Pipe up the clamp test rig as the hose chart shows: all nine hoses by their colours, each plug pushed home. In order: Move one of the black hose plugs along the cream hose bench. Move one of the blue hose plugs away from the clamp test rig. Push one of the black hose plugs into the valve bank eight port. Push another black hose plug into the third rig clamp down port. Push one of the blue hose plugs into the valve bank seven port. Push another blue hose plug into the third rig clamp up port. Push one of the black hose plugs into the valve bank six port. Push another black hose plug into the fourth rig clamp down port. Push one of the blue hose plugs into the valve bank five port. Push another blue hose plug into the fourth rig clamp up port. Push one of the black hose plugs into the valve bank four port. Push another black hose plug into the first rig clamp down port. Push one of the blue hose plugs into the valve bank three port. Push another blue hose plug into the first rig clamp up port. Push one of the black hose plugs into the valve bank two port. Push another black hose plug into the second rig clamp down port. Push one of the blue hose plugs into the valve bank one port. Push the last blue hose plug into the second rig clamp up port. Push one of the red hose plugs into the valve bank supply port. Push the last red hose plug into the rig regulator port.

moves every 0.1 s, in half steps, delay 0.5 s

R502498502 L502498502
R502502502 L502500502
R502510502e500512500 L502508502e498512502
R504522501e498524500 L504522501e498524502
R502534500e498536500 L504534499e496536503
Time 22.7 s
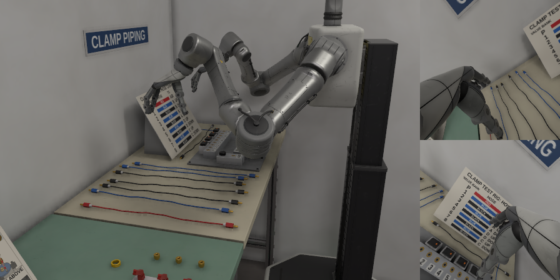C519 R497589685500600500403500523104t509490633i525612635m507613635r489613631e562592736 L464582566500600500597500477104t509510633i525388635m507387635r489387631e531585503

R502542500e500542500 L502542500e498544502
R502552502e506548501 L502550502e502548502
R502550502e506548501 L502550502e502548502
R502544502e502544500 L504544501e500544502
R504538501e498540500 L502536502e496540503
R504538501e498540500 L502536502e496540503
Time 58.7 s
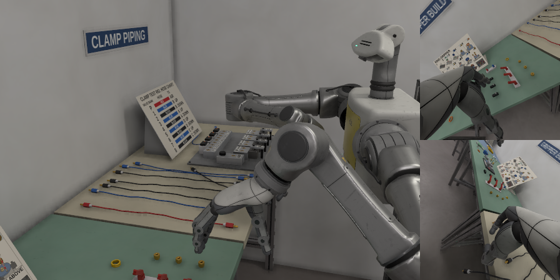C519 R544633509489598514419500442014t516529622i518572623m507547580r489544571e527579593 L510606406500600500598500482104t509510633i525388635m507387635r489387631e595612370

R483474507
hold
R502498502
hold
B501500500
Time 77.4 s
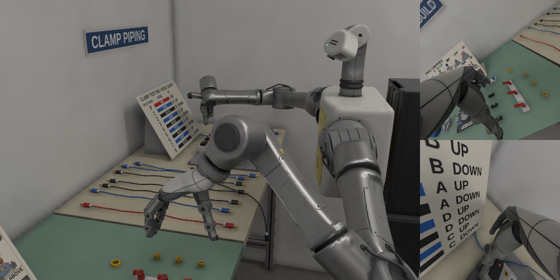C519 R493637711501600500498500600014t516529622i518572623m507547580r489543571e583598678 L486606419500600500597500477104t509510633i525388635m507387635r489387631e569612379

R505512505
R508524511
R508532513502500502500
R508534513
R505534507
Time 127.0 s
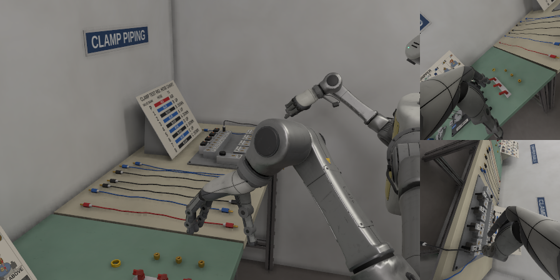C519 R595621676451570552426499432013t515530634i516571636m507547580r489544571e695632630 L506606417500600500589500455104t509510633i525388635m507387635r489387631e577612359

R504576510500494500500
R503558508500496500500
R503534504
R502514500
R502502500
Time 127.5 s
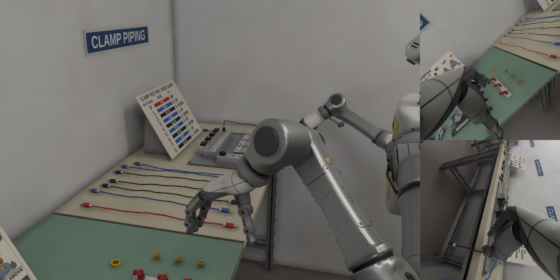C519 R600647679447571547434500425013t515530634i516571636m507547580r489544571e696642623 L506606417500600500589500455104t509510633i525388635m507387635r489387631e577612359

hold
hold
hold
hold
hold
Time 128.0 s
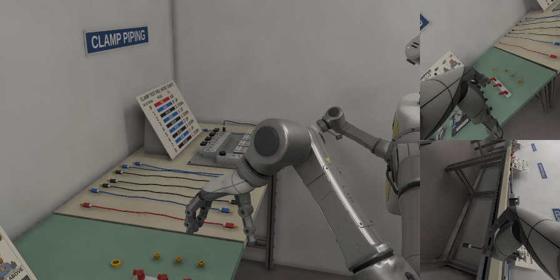C519 R600660681445571545436500423013t515530634i516571636m507547580r489544571e694647619 L506606417500600500589500455104t509510633i525388635m507387635r489387631e577612359

R500498498
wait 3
R498514502500494500500
R495534507500490498500
R492548512500488498500
R488554514500486498500
R486560515499486496500
R484560515501486496500
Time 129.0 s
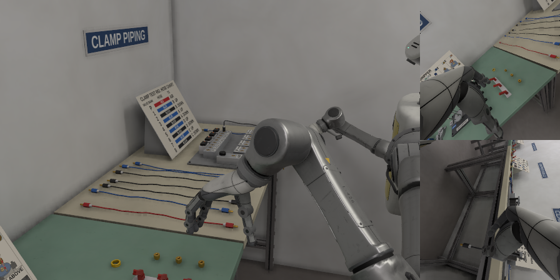C519 R599661681445571544437500422013t515530634i516571636m507547580r489544571e693646620 L506606417500600500589500455104t509510633i525388635m507387635r489387631e577612359

R479550518501488496500
R473534519500492498500
R473516517
R476504512
R485498509
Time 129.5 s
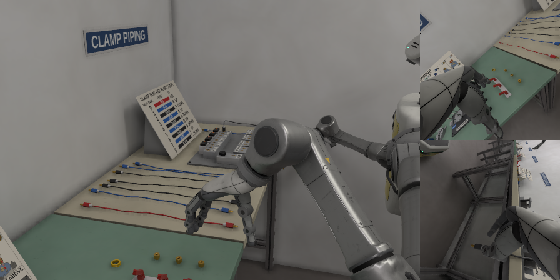C519 R596676684441572537448501415013t515530634i516571636m507547580r489544571e685647622 L506606417500600500589500455104t509510633i525388635m507387635r489387631e577612359

R494498503
hold
hold
hold
R500498502t500502500i500496500
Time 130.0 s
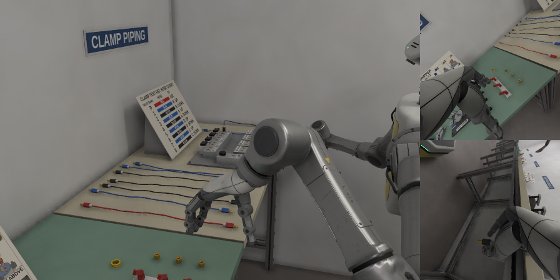C519 R589682688441573534451501413013t515530634i516571636m507547580r489544571e675645626 L506606417500600500589500455104t509510633i525388635m507387635r489387631e577612359

R500498502502500500500t501504500i501494500
Ri501494500
R502498500t501503501i501494500
Rt500503501i500494500
Rt500504500i500494500
Rt501506500i501494500
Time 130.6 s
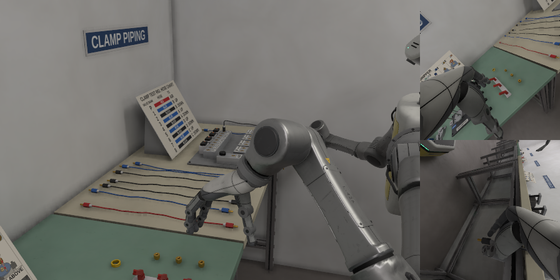C519 R589682689441573534451501413011t515531634i516569636m507547580r489544571e675644626 L506606417500600500589500455104t509510633i525388635m507387635r489387631e577612359

Rt501514496i502486495m500500499r500500499
Rt503527489i505473487m500500497r500500497
Rt505538481i508464478m500500496
Rt505537482r500500497
Rt505538482i508463479m500500497r500500497
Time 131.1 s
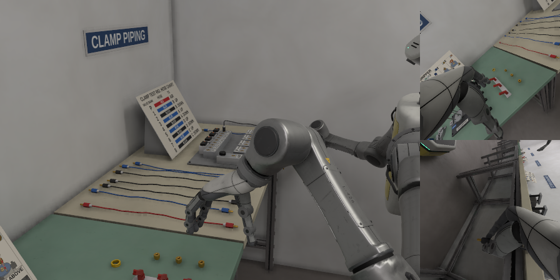C519 R589682689441573535451502413003t516535635i517562636m507547580r489544571e675644626 L506606417500600500589500455104t509510633i525388635m507387635r489387631e577612359

R502494498t505537482i508463479m500500497r500500497e493504497
R508472497500504500500t505537482m500500497r500501497
R513446494500508502500t504537482m500500497r500501497
R519422493500510502500t504537482m500500497r500501497
R521408492500512502500t504537482m500500497r500501497
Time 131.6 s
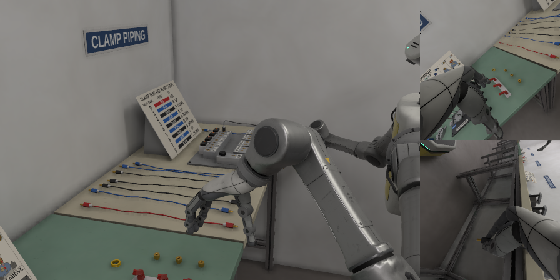C519 R589682689441573535451502413000t516538634i517560636m507547576r489544568e675644626 L506606417500600500589500455104t509510633i525388635m507387635r489387631e577612359

R521398490501512504500t504537482m500500497
R520396488499512504500t504537482m500501497r500501498e532482507
R511394484499508504500t504537482r500501499e520478511
R502394477500504502500t504537482e511472516
R491396471500500502500t504537482
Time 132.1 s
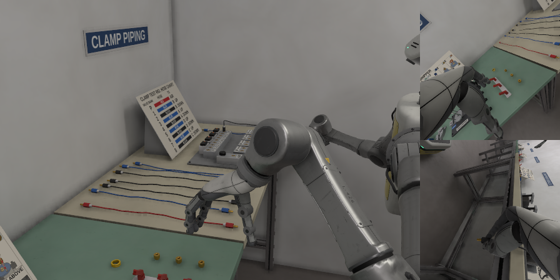C519 R592669688443572539446502416000t516538634i517560636m507548571r489545562e682643626 L506606417500600500589500455104t509510633i525388635m507387635r489387631e577612359

R480400469498496502500t504537482
R462408470498492502500t504537482
R445420473t504537482
R422440485498496502500t504537482
R406460496t504537482e415478525
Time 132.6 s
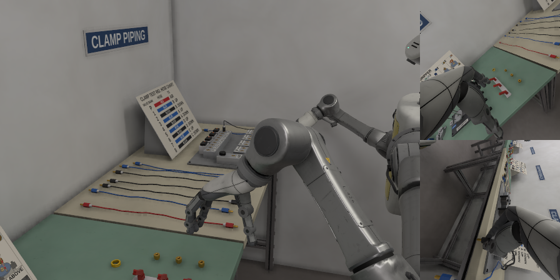C519 R594642684445571544439501421000t516538634i517560636m507549568r489547560e688636629 L506606417500600500589500455104t509510633i525388635m507387635r489387631e577612359

R398480508499500504500t504537482e405486516
R397492512497502505500t504537482i508462478e406490510
R397502514497504505500t504537482
R401512513499504504500t504537482
R421530510501504504500t504537482
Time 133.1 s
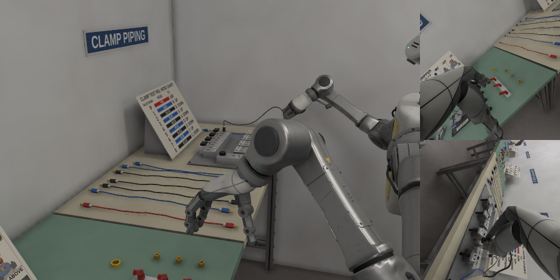C519 R580622678442571540442499419000t516538634i517560636m507549568r489547560e675627637 L506606417500600500589500455104t509510633i525388635m507387635r489387631e577612359

R446550507t504537482
R476554504500502502500t504537482
R496548501t504537482
R502530500t504537482
R502512500t504537482
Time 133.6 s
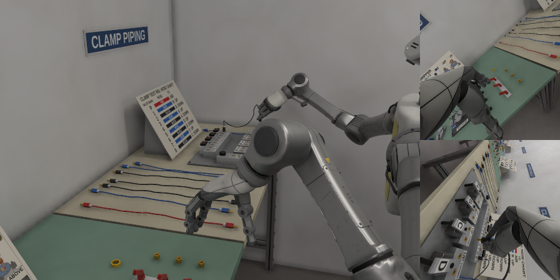C519 R552622681441571540440496420000t516538634i518560636m507549568r489547560e653624639 L506606417500600500589500455104t509510633i525388635m507387635r489387631e577612359

Rt504537482
Rt504537482
Rt504537482
Rt504537482
Rt504537482
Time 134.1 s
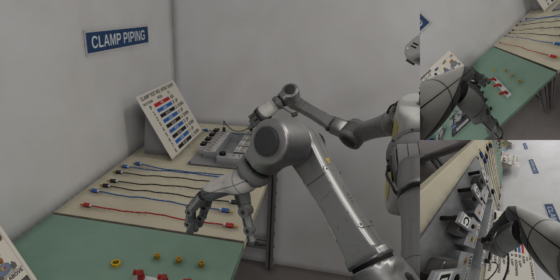C519 R547633682441570540440495420000t516538634i518560636m507549568r489547560e651628637 L506606417500600500589500455104t509510633i525388635m507387635r489387631e577612359

Rt504537482
R502500500t504537482
R504506499500500502500t504537482
R504512499501502504500t504537482
R504514499t504537482
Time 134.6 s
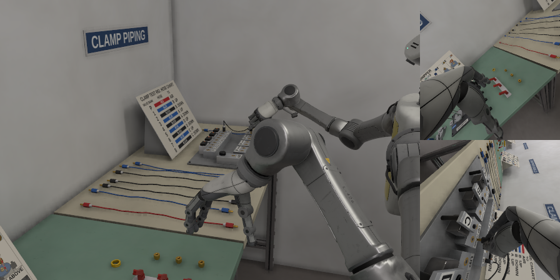C519 R547633682441570541439495421000t516538634i518560636m507549568r489547560e651628636 L506606417500600500589500455104t509510633i525388635m507387635r489387631e577612359

R502512500500500502500t504536482
R502512500t504536482
R502512500t504536483
Rt503536483
R502504500t503536483
Rt503536483
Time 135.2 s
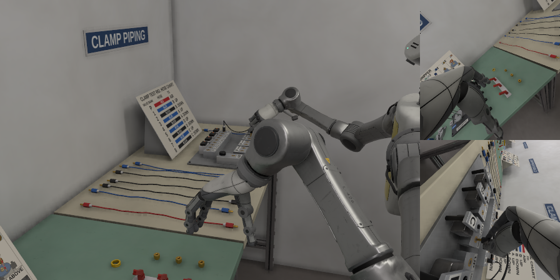C519 R548636682440569541439494421000t516538634i518560636m507549568r489547560e652631635 L506606417500600500589500455104t509510633i525388635m507387635r489387631e577612359

Rt503536483
Rt503536483
Rt503536483
Rt503536483
R502506500t503536483
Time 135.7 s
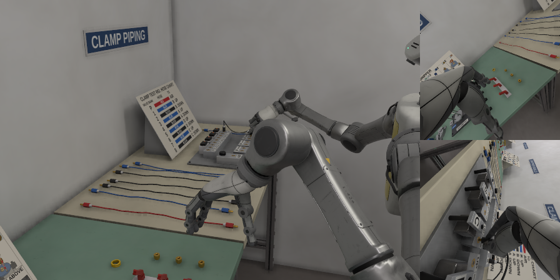C519 R548638682440569541439494421000t516538634i518560636m507549568r489547560e652631635 L506606417500600500589500455104t509510633i525388635m507387635r489387631e577612359

R500512500t503536483
R500518500t503536483e490510492
R500522500t503536483
R500524500t503536483
R500526502t503536483
Rt503536483
Rt503536483
R498518502t505537482i508463479
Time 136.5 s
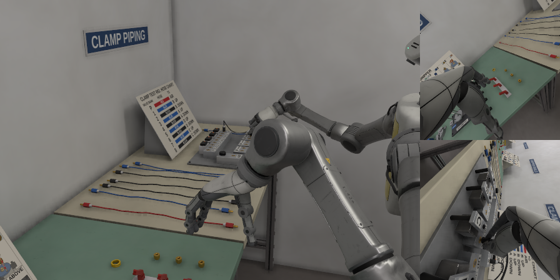C519 R547639682440568541439494421000t516538634i517560636m507549568r489547560e652632634 L506606417500600500589500455104t509510633i525388635m507387635r489387631e577612359

Rt505537482
R500510500t505537482
R500504500t505537482
R502498500t505537482
R502494500t505537482
Rt505537482
Rt505537482
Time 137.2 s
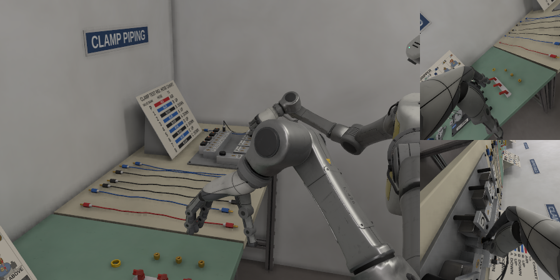C519 R547640682440568542439494421000t516538634i517560636m507549568r489547560e651633634 L506606417500600500589500455104t509510633i525388635m507387635r489387631e577612359

Rt505537482
Rt505537482
Rt503530487i506469485
R502498500t501512496i502487495
R502502500t500499500i500500499
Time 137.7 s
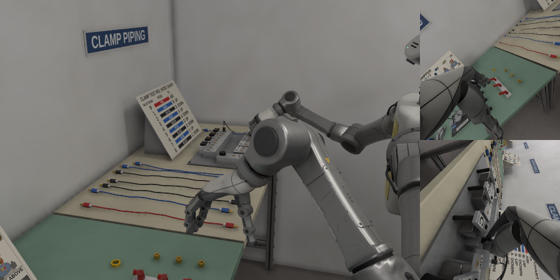C519 R548640682440569541439494421000t516538634i517560636m507549568r489547560e652632634 L506606417500600500589500455104t509510633i525388635m507387635r489387631e577612359

Ri500501500
hold
Rt500500499
Rt500498500i500501500
Rt499494500i499506499m500500502r500499503
Rt499492500i499510498m500497505r500498506
Rt499496500i499508499m500500506r500497507
Ri500503500m500498506r500498507
R505494495t500502500m499500507r500499505
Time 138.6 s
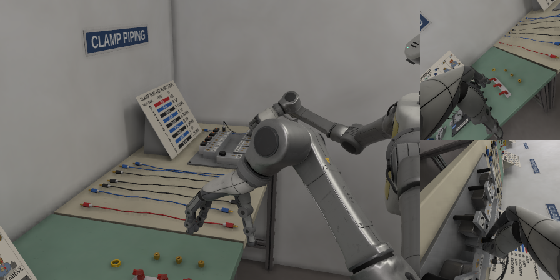C519 R548640683440569541439494421004t516535634i517563636m507549568r489547560e652633634 L506606417500600500589500455104t509510633i525388635m507387635r489387631e577612359

R520478486
R535458478t500501500r500500502
R544434472m500501502
R546418472
R544408482499500496500e520464521
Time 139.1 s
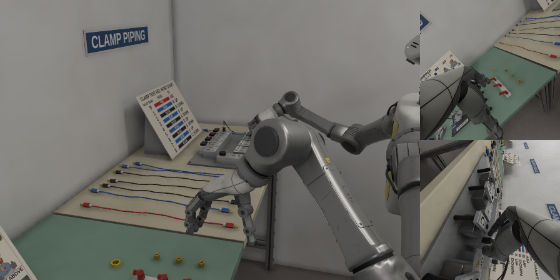C519 R548640682440569541439494421013t515530634i517572635m507546576r489543570e652633634 L506606417500600500589500455104t509510633i525388635m507387635r489387631e577612359

R547410500497500492500
R561432526495502485500
R580460549496504478500
R588476560498504474500
R588490560495504472500
